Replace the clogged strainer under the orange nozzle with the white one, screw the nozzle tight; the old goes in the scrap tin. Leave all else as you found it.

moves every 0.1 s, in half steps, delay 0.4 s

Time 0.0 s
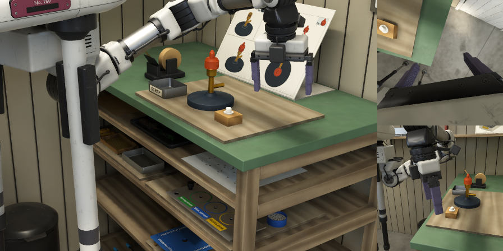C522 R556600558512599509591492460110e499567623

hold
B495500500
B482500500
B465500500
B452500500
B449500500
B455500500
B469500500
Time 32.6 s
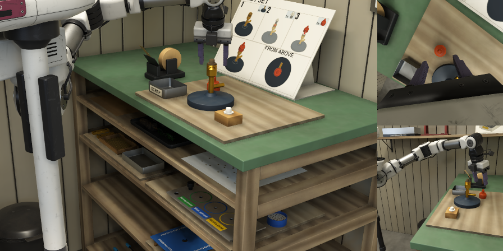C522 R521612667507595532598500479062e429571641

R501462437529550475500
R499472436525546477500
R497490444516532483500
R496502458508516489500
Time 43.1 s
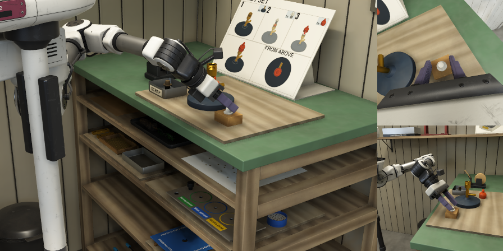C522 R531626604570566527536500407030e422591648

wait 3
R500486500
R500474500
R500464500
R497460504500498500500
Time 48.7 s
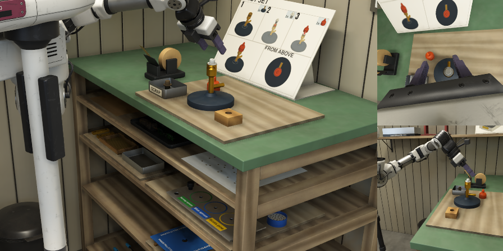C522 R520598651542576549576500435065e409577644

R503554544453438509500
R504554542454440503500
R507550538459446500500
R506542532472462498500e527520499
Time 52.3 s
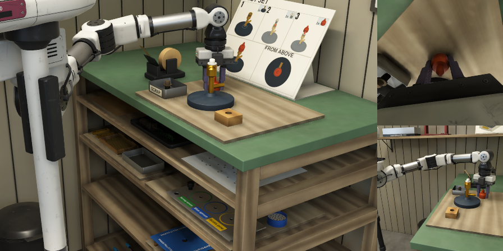C522 R522636673500600500598500521040e436590645

R499424473500456500500
R498428469500452500500
R495432464500452500500
R495434456500452502500
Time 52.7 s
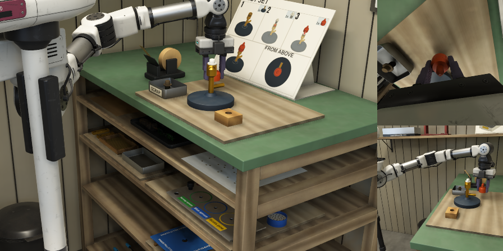C522 R521625671500600500595500532040e437585644

R494440448500452502500
R494448442500452500500
R492456437500452500500e487472491
R493468433498454500500
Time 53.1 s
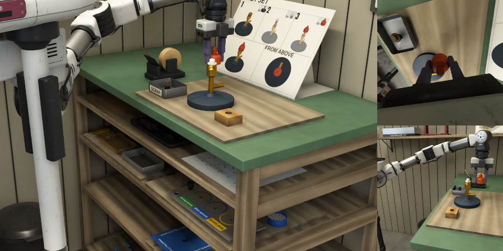C522 R521610664500600500579500561040e437576642

R493480433498460502500
R495496446500472502500
R496506460500484500500
R498508479
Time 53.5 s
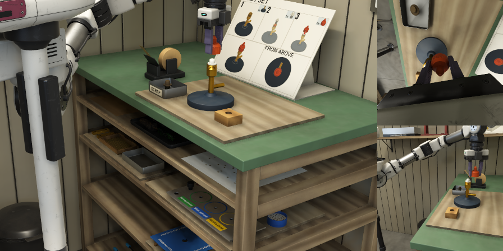C522 R520600652500600500554500584040e435569639

R500504492
hold
hold
hold
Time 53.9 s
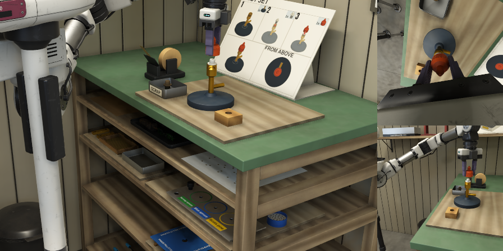C522 R519599642500600500538500592040e432566638

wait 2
R498516502
R498530502
R498532502
R500522500
R500516500
R500514500
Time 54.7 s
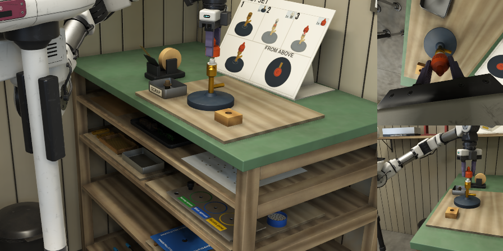C522 R519600642500600500538500592040e432567639

hold
hold
R500504502500546500500
R500504502500592500500
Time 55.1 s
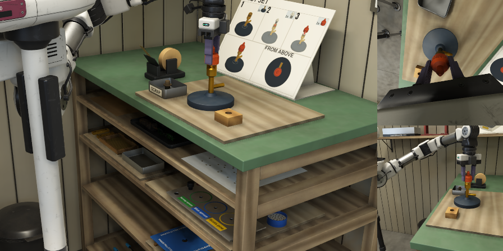C522 R518606642500600500538500592040e431569640

R500504502500616500500e510532512
R500504502500616500500
R500504502498618500500
R500504500498618500500e505510503
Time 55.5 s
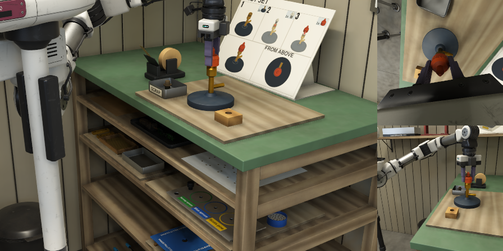C522 R518607642500600500547500588040e431570640

R498504502500618500500e500500500
R498504502498618500500
R498504502498618500500e500502502
R498504502498618500500e498496500
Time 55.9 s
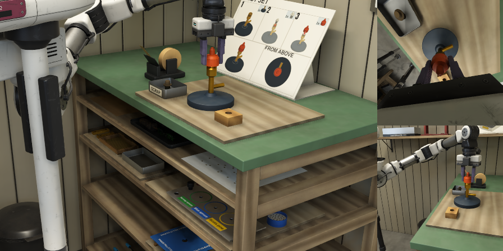C522 R519607642500600500597500526040e432575642

R498504502498618500500
R498504502498618500500e500504502
R498504502498618500500e500496500
R498504502498618502500
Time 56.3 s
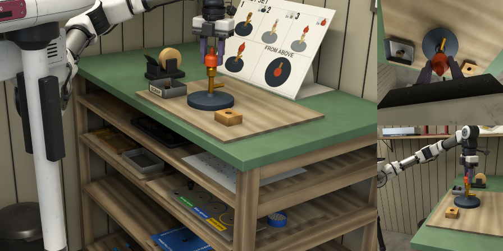C522 R519607642500600500585500447040e432576642

R498504502498618502500e502502500
R498504502498618502500e498500500
R498504502498618502500
R498504502498618502500e500500500
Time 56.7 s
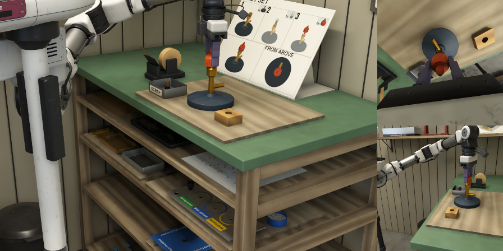C522 R519607642500600500519500402040e432575642

R498504502498618502500e498496500
R498504502498618502500
R498504502500618502500e502504500
R498504502500618502500e500496498
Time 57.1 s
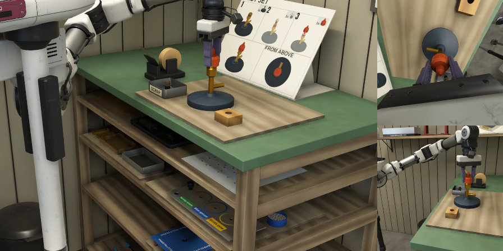C522 R519607642500600500441501420040e432576642

R498504502500618502500
R498504502500618502500e504510503
R500504502500618502500e502496498
R500504502500618502500
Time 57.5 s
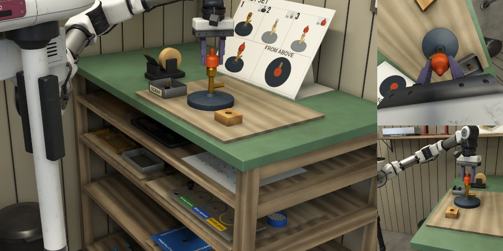C522 R519607642501600500401501489040e432576643

R500504502500618502500
R500504502500612502500
R500502502500578500500
R500502502500540500500
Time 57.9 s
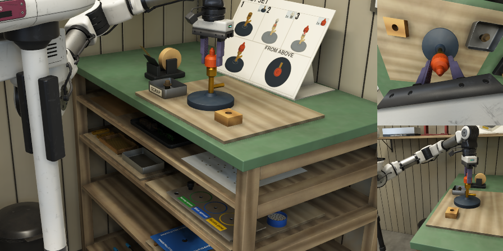C522 R518607642501600500424500565040e432576643

hold
hold
hold
R500502502500500502510
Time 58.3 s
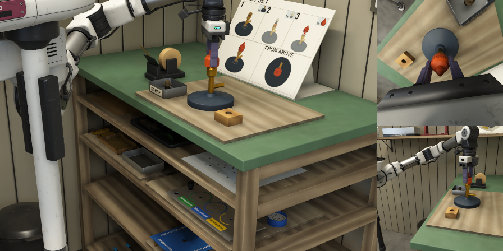C522 R518607642500600500489500599040e433579644

hold
hold
R500502502500500500500
hold
hold
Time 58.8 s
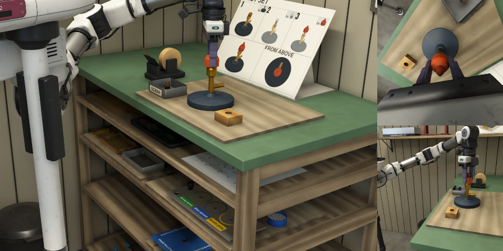C522 R518607642500600500493500600040e433579643

R500500498500476500500
R500500500500430500500
R500500500500396500500
R500500500500382500500
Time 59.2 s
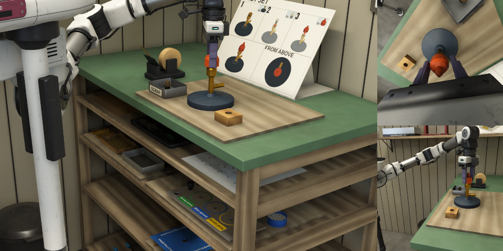C522 R518608642500600500493500600050e433579644

R500500500500382500500
R500500500500382502500e490470490
R500500500500382500500
R500498500502380500500
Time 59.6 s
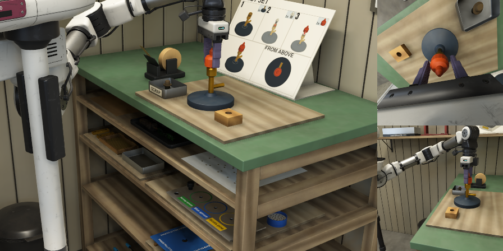C522 R518608642500600500454500589050e432577643

R500500500502380500500
R500500500500382500500
R500500500500382500500e497488495
R500498500500382500500e498494498
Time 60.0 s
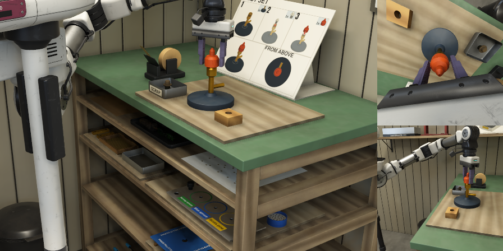C522 R518608642500600500401500515050e430570641

R500500500500382500500e500500500
R500500500500382500500e500502500
R500500500500382500500
R500500500500380500500e502502502
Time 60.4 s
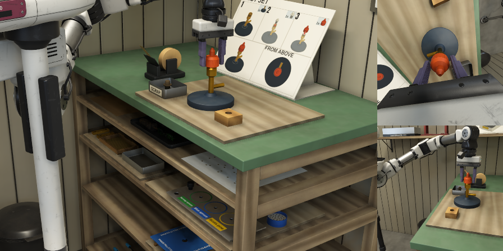C522 R518608642500600500416500445050e430567639

R500500500502380500500
R500500500502382500500e504506503
R500500500502382500500e502502500
R500500500500382500500e502504500
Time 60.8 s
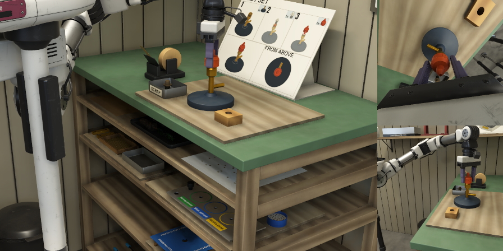C522 R518608642500600499484499401050e430566639

R500500500500382500500e500500500
R500500500500380500500
R500500500500380500500e502502502
R500500500500382502500
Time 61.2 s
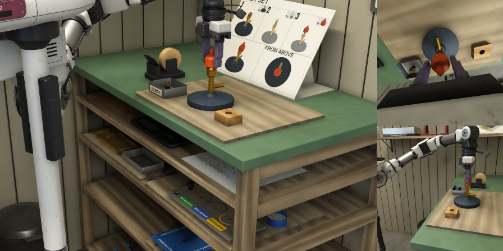C522 R518607642500600500563500422050e430567639

R500500500500382502500e504506503
R500498500502382500500e502500500
R500500498502382500500
R500500500502382500500
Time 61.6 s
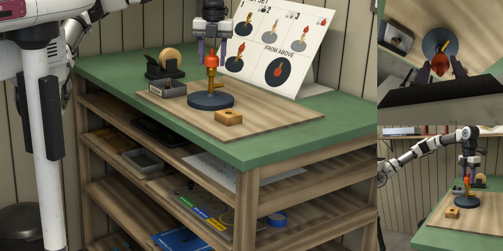C522 R518607642500600500600500495050e430566639

R500500500500402500460
R500500500500442500460
R500500500500476500460
hold
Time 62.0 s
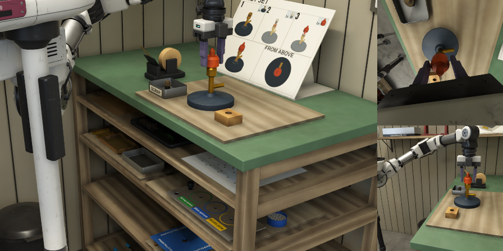C522 R519607642500600500571500570050e430565639

R500500500500498500460
hold
hold
hold
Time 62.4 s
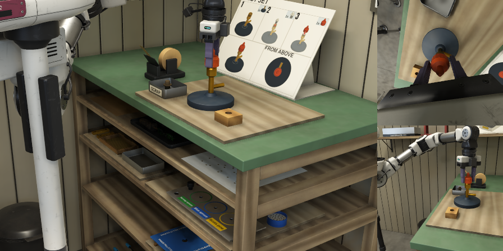C522 R519607642500600500531500595040e429561637

hold
R500500500500546500500
R500500500500592500500
R500500500498616500500
R500500500498618500500e507538518
R500500500498618500500
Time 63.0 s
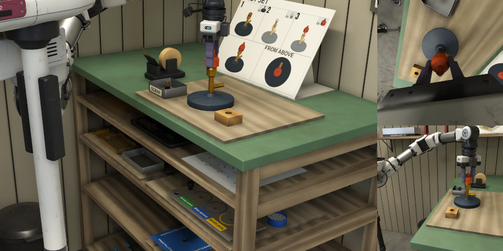C522 R519607642500600500532500595039e429561636

R500500500498618500500
R500500500498618500500
R500500500498618500500
R500500500498618500500
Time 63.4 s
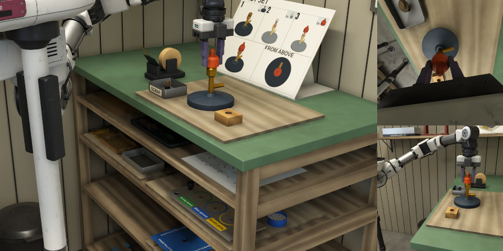C522 R519608642500600500590500543039e430567639

R500500500498618500500
R500500500498618502500e505512503
R500500500498618502500e504500499
R500500500498618502500
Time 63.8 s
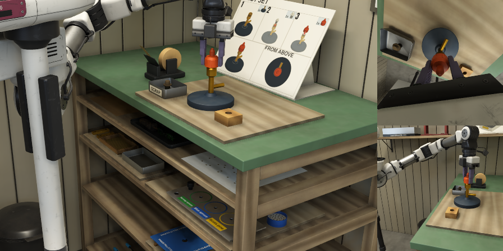C522 R519608642500600500593500462039e431573642

R500500500498616500500e502500500
R500500500498616502500e500496498
R500500500498618502500
R500500500498618502500e502504500
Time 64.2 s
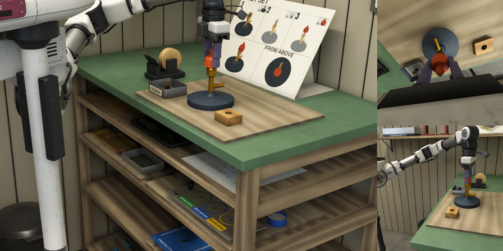C522 R519608642500600500525500403039e432576643

R500500500498618502500e500494498
R500500500498618502500
R500500500498618502500e502500498
R500500500498618502500e502496498
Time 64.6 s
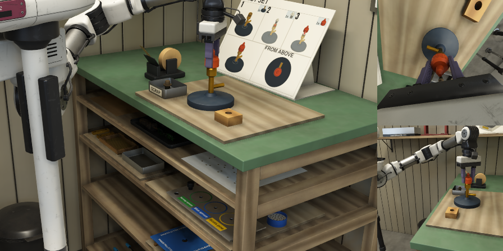C522 R519608642500600500454501411039e432576643

R500500500498618502500
R500500500500618502500e508508502
R500500500500618502500e505494497
R500500500500618502500
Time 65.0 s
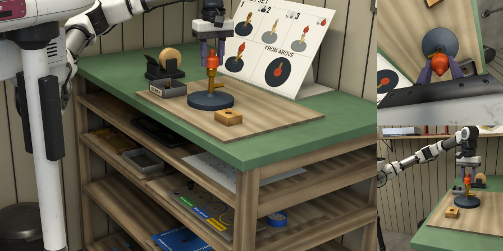C522 R519608642501600500404501473039e432576643

R500500500500618502500
R500500500500618502500
R500500500500612502510e505492497
R500498500500578502500
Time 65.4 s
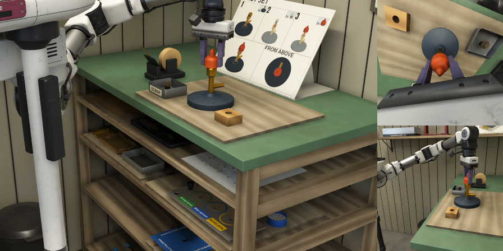C522 R519608642501600500415501553039e432576643

R500498500500540502500
hold
hold
R500500500500500500500
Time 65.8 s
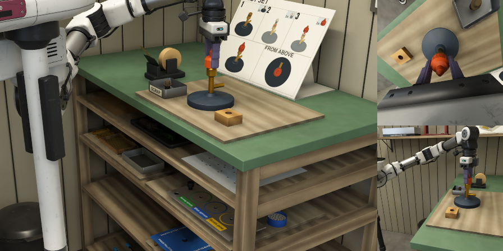C522 R519608642500600500478500598039e433578643

hold
hold
hold
R500500500500454500500e495484495
R500500500502406500500
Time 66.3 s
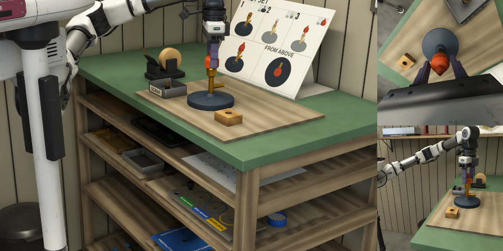C522 R519608642500600500488500599049e433577643

R498500500502382500500
R500500500500382500500
R500500500500382500500
R500500500500382500500
R500500500500382500500
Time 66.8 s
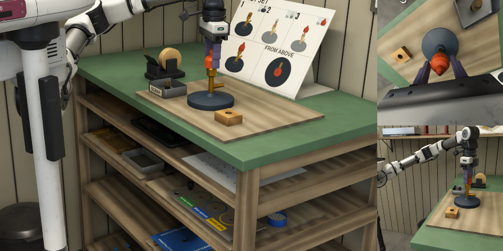C522 R519608642500600500459500591049e432575642

R500500500500382500500e497482493
R500500500500380500500e498492498
R500500500500380500500
R500500500500382500500e500500500
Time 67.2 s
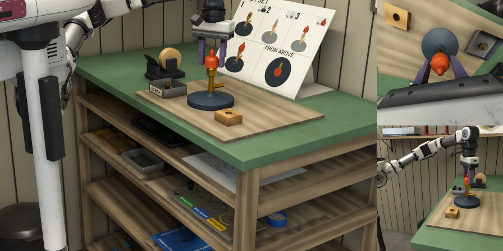C522 R519608642500600500405500531049e430569640

R500498500502382500500
R500500500500382500500e503510505
R500500500500382500500
R500502500500382500500e501508504
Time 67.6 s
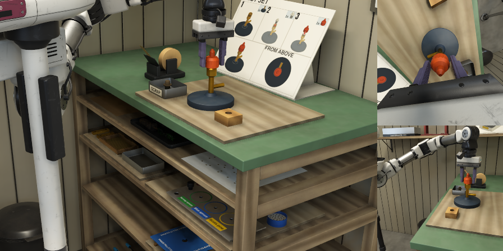C522 R519608642500600500414500450049e430566639

R500500500502380502500e502502500
R500500500500380500500
R500500500500382500500e500500500
R498498500502382500500
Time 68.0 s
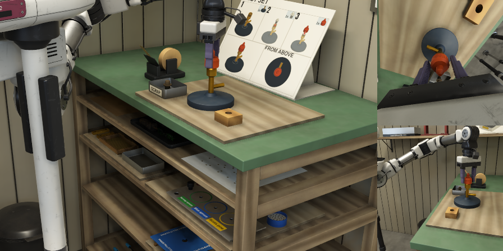C522 R519608642500600499479499402049e430567639

R500500500502382502500e501512504
R500500500502380500500
R500502500500382500500e502506502
R500500500500382500500e500500500
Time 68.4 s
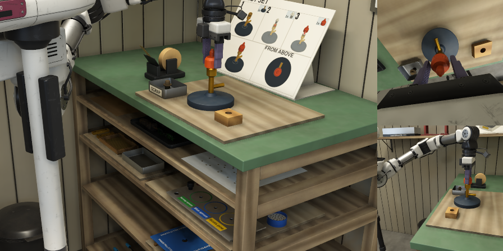C522 R519608642500600500559500419049e430566639

R500500500500382500500e502502500
R500500500502380500500e502500500
R500500500502380500500
R500500500500382500500
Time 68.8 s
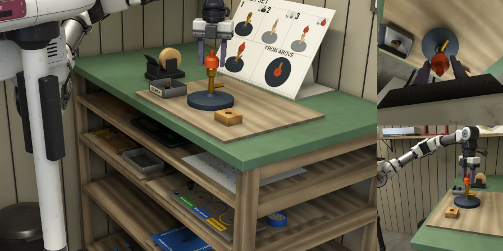C522 R519608642500600500599500489049e430566639

R500500500500388500460e498474487
R500500500500422500460
R500500500500460500460
hold
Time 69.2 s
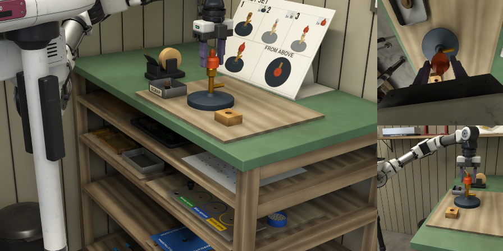C522 R519608642500600500575500567049e430566639

hold
R500500500500500500460
hold
hold
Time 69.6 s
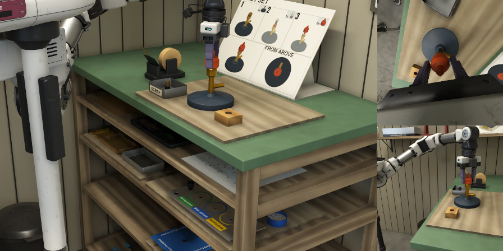C522 R519608642500600500527500596049e429562637

hold
R500500500500546500500
R500500500500592500500
R500500500498618500500
R500500500498618500500
R500500500498618500500
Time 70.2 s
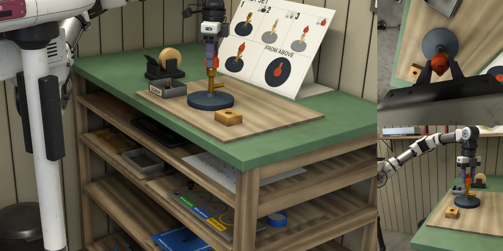C522 R519608642500600500528500596040e429562637

R500500500498618500500
R500500500498620500500
R500500500498620500500
R500500500498618500500e510532510
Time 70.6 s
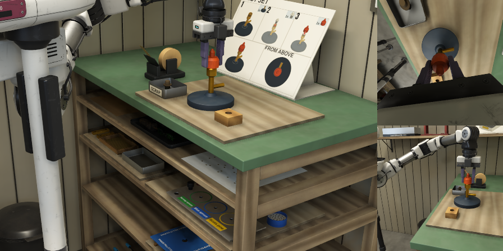C522 R519608642500600500593500537040e430569640

R500500500498618500500
R500500500498618502500e504506501
R500500500498620502500
R500500500498620500500
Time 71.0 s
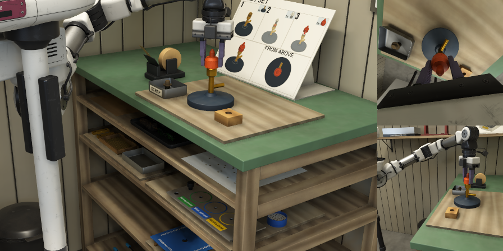C522 R519608642500600500594500465040e431573642

R500500500498618500500e500498500
R500500500498618500500e498490498
R500500500498618502500
R500500500498620502500e502496498
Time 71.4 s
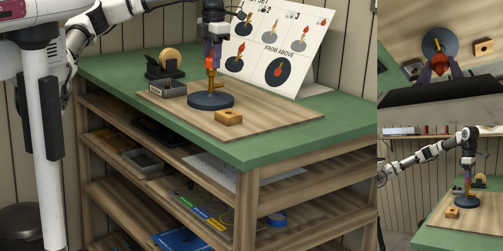C522 R519608642500600500527500404040e432577643

R500500500498620502500
R500500500498618502500
R500500500498618502500e500496498
R500500500498618502500
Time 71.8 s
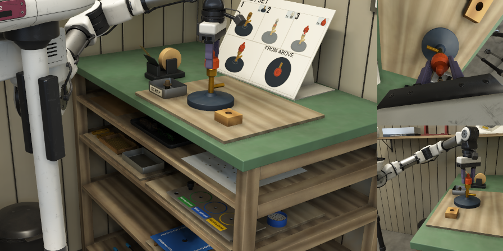C522 R519609642500600500456500410040e432576643

R500500500498618502500
R500500500498620502500e504500499
R500500500500620502500e501488496
R500500500500618502500
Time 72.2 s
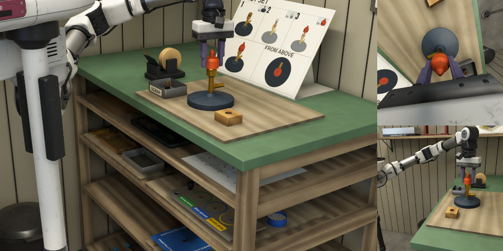C522 R519609642501600500404501472040e432577643

R500500500500618502500e506506501
R500500500500620502500e501492496
R500500500500612500510
R500500500500578500509
